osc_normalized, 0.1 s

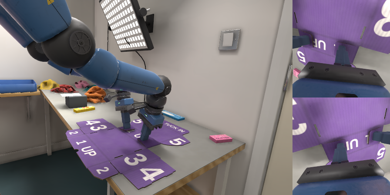R 602 -63 23, 0 30 -95, 1 95 30, 0. L 601 69 22, 0 -30 -95, 1 95 -30, 0. Base. Camera 210 -548 311, 61 76 -20, 79 -61 7

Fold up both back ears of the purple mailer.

[-0.007, -0.014, 0.014, 0.000, 0.000, 0.000, 1.00, -0.002, 0.013, 0.016, 0.000, 0.000, 0.000, 0.99, 0.000, 0.000, 0.000]
